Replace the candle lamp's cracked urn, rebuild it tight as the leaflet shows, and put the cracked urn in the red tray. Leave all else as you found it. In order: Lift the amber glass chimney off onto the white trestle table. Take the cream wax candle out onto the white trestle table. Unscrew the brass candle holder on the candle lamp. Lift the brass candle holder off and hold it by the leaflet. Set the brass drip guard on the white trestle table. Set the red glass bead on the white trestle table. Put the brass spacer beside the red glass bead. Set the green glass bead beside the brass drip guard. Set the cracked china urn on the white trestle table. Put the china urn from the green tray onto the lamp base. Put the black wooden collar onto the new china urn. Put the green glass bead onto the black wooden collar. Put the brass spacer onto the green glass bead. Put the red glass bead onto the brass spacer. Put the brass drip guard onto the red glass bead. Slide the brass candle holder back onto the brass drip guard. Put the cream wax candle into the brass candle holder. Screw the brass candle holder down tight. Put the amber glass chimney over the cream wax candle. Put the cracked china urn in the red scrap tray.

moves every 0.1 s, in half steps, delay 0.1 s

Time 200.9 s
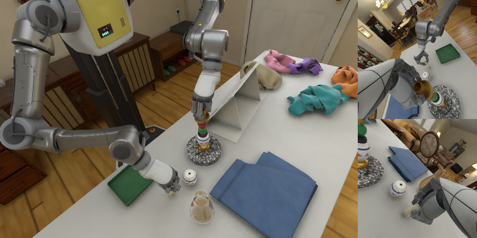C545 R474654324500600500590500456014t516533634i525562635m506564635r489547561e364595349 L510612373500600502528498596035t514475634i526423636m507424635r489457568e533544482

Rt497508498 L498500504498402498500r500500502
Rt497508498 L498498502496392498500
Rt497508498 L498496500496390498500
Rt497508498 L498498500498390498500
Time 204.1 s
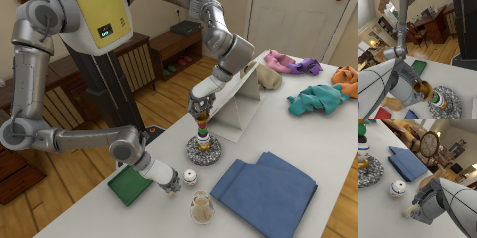C545 R474654324500600500590500456014t516533634i525562635m506564635r489547561e364595349 L510612373500600499597501524023t515469634i526430635m507430635r489453560e520547460

Rt497508498 L502498504500444498500t500500499i500499500m500498500e538494551
Rt497508498 L500498504500412498500t500502500i500497500m500497500
Rt497508498 L500496506498406500500t499504500i500496500m500496500
Rt497508498 L498496506498412500500t500503501
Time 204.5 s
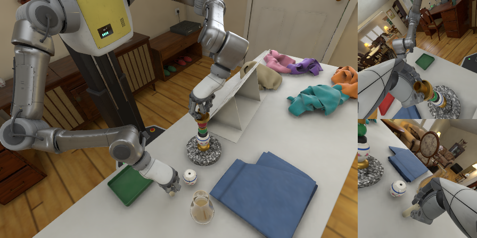C545 R474654324500600500590500456014t516533634i525562635m506564635r489547561e364595349 L510613372501600501581499558027t515471633i526428635m507428635r489453560e527545470

Rt497508498 L496498504498418502500t500502500m500498500r500502503e523488544
Rt497508498 L494498504496420502500t500501500r500503507e513518537
Rt497508498 L494500504496420500500m500499500r500503507
Rt497508498 L496500504498414500500r500501506
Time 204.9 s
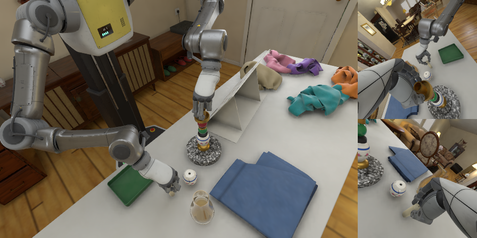C545 R474654324500600500590500456014t516533634i525562635m506564635r489547561e364595349 L510612373500600501523499597033t515474634i526424635m507425635r489456565e533545482

Rt497508498 L498500502498400500500r500500504
Rt497508498 L498498502498394498500r500500503
Rt497508498 L498498500498390496500
Rt497508498 L498498500500390496500e447546430
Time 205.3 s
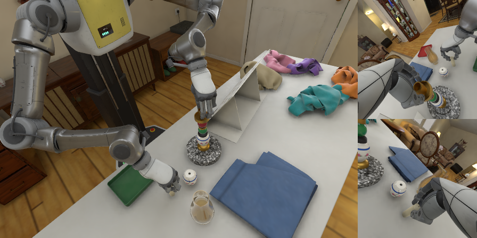C545 R474654325500600500590500456014t516533634i525562635m506564635r489547561e364595349 L510612373499600501460499591034t515474634i526424635m507424635r489456570e529557481

Rt497508498 L498498502500390496500
Rt497508498 L498500504500410496500t500498500i499504500m500503500
Rt497508498 L498500504502442498500t501496500i499505500m500504500e462504449
Rt497508498 L498498504i500505500m500504500e490474471
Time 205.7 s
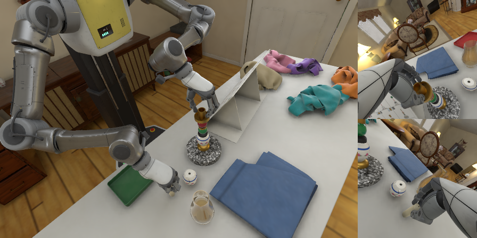C545 R474654324500600500590500456014t516533634i525562635m506564635r489547561e364595349 L509612372499600499405500532031t515473634i526426636m507426635r489457571e516566465

Rt497508498 L500496504502506498500t500497500i500504500m500504500e510470495
Rt497508498 L502498506500540498500t500497500m500503500e528478524
Rt497508498 L500498504500578500500t500499500m500501500e544486555
Rt497508498 L500498504500602500500t500494499i500503499m500502499r500500499
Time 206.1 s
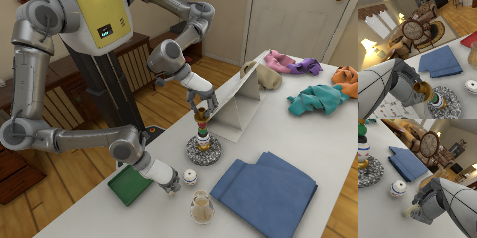C545 R474654324500600500590500456014t516533634i525562635m506564635r489547561e364595349 L509612373500600500412500547025t515471634i526430636m507430635r489457571e522561470

Rt497508498 L500498504500610500500t501488497i499506498m500504498r500500497
Rt497508498 L500498504498610502500t501487497i499507498m500505498e544454559
Rt497508498 L500498504498610504500t501486496i499508498m500506498r500500497
Rt497508498 L500496504498602502500t501487497r500500497
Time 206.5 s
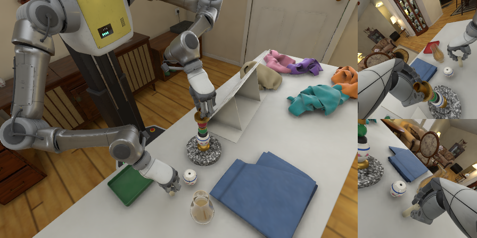C545 R474654325500600500590500456014t516533634i525562635m506564635r489547561e364595349 L509613373501600501474499597022t515469634i526431635m507430635r489457568e532551482

Rt497508498 L500496502498588502500t501488497r500500497
Rt497508498 L502496502500578502500t501488497r500500497
Rt497508498 L502496502500576502500t501487497r500499497
Rt497508498 L502496502498578502500t501487497r500499497e481528464
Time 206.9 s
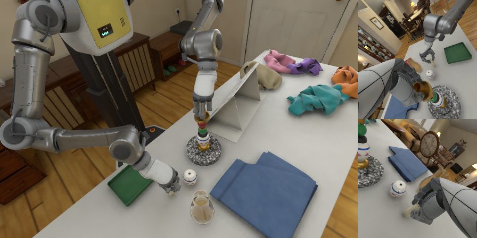C545 R474654324500600500590500456014t516533634i525562635m506564635r489547561e364595349 L510613373501600501539499592021t515469634i526432635m507431635r489456564e533538478

Rt497508498 L502496502500578502500t501487497e469566458
Rt497508498 L502496502500588502500t501487497r500499498
Rt497508498 L500498502500600502500t500490497i498507498m499505498
Rt497508498 L496496502500582502500t500496499i499504499m500503499r500499500
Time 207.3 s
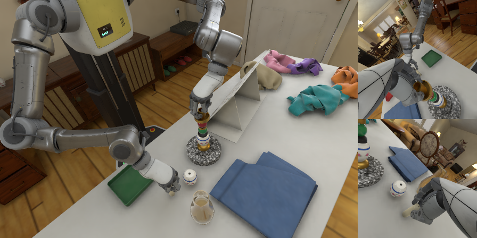C545 R474654325500600500590500456014t516533634i525562635m506564635r489547561e364595349 L510613373501600500581500559021t516468634i526431636m507430635r489455562e527546471

Rt497508498 L496496502502548502500t500501500i500501500m500501500r500501501
Rt497508498 L498496504502514500500t500501500i501500500m501500500
Rt497508498 L498496504500486498500i500499500m500499500
Rt497508498 L500498504500448498500t500501500i500499500m500498500e535502547
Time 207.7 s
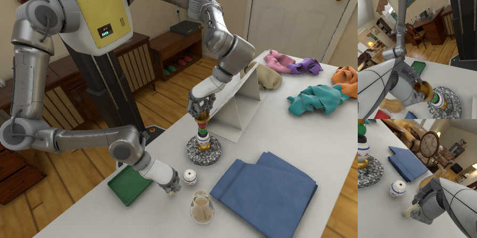C545 R474654324500600500590500456014t516533634i525562635m506564635r489547561e364595349 L510612373500600500597500526024t515471634i527430636m507430635r489456562e521547461

Rt497508498 L502498504500414498500t500502500i499497500m500497500
Rt497508498 L500498506498404500500t499505500i499494500m500495500r500500502e552484582
Rt497508498i500498500 L498498506496412502500t499503500i499494499r500501505
Rt497508498 L496498504498418502500r500501506
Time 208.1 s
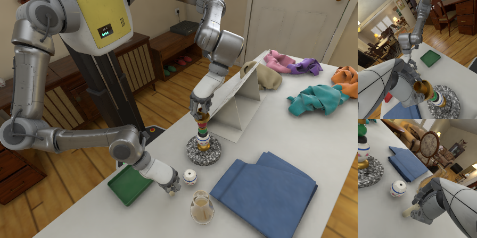C545 R474654325500600500590500456014t516533634i525562635m506564635r489547561e364595349 L510612373501600501565498576032t515474634i526425636m507426635r489456563e531543477

Rt497508498i499497499 L494498502498418500500i500499500r500500506e513514539
Rt497508498 L494498502496418500500i500501500r500500504
Rt497508498 L496500504496412500500
Rt497508498 L498500504498400500500r500500501
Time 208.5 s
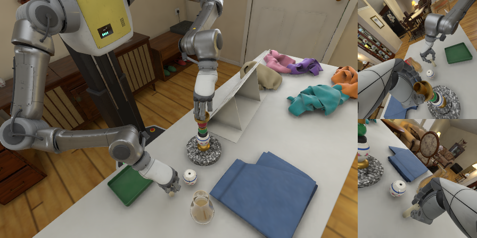C545 R474654324500600500590500456014t516533634i525562635m506564635r489547561e364595349 L510612373500600501507499600034t514474634i526423635m507424635r489457570e533550483

Rt497508498i500497499 L498498502498392498500r500500501
Rt497508498 L498498500498390496500
Rt497508498 L498498500500390498500e445546430
Rt497508498 L498500502500390498500
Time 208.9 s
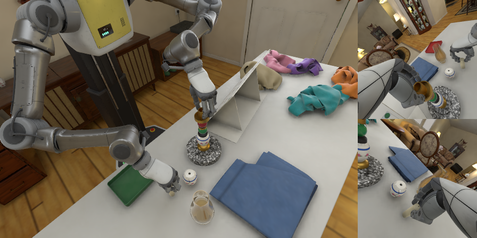C545 R474654324500600500590500456014t516533634i526562635m506564635r489547561e364595349 L509612373499600500433499574034t514474634i526423635m507424635r489457571e524563474

Rt497508498 L498498502502410496500t501497500i500503500m500503500e443516426
Rt497508498 L498498504502442496500t501495500i500505500m500504500e468488446
Rt497508498 Lm500504500e492478473
Rt497508498 L500498504502506498500t501496500i500505500m500505500
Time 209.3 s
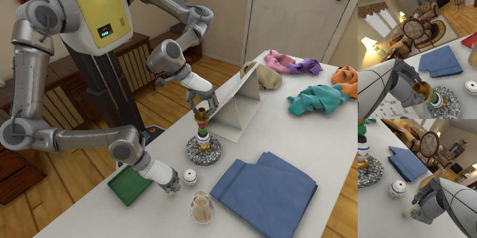C545 R474654324500600500590500456014t516533634i526562635m506564635r489547561e364595349 L509612372500600499404500527028t515471634i526427635m507427635r489457571e517564464

Rt497508498 L500498504502540498500t500498500i500501500m500501500
Rt497508498 L500498504500578500500t500493498i500502499m500502499r500500498
Rt497508498 L502498504500602500500t501487497i499504499m499504498r500500497
Rt497508498 L502498506500610502500t501487496m499505498r500500497
